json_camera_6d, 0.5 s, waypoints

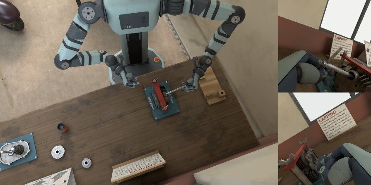R 0 -55 1315, 98 20 9, -16 94 -28, 0, tips 17 37 67, 15 40 104, 5 37 62, -8 34 55. L 230 -21 1288, -89 39 21, -27 -86 44, 0, tips 12 -51 97, 19 -36 103, 4 -25 95, -9 -37 46. Base. Camera 1335, -2 -31 -95
{"right": {"position": [0.000, -0.055, 1.315], "rotation": [0.142, -0.263, -0.954, -0.162, 0.945, -0.285], "gripper": 0.000, "thumb": [0.017, 0.037, 0.067], "index": [0.015, 0.040, 0.104], "middle": [0.005, 0.037, 0.062], "ring": [-0.008, 0.034, 0.055]}, "left": {"position": [0.230, -0.021, 1.288], "rotation": [-0.355, -0.334, -0.873, -0.273, -0.857, 0.438], "gripper": 0.000, "thumb": [0.012, -0.051, 0.097], "index": [0.019, -0.036, 0.103], "middle": [0.004, -0.025, 0.095], "ring": [-0.009, -0.037, 0.046]}, "base": [0.000, 0.000, 0.000]}

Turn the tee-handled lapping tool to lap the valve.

{"right": {"position": [0.001, -0.057, 1.315], "rotation": [0.143, -0.264, -0.954, -0.163, 0.944, -0.285], "gripper": 0.000, "thumb": [0.018, 0.037, 0.068], "index": [0.015, 0.040, 0.104], "middle": [0.005, 0.037, 0.062], "ring": [-0.008, 0.034, 0.055]}, "left": {"position": [0.227, -0.035, 1.285], "rotation": [0.048, 0.552, -0.833, -0.437, -0.738, -0.515], "gripper": 0.000, "thumb": [0.019, -0.072, 0.082], "index": [0.014, -0.021, 0.093], "middle": [0.003, -0.023, 0.094], "ring": [-0.009, -0.036, 0.047]}, "base": [0.000, 0.000, 0.000]}
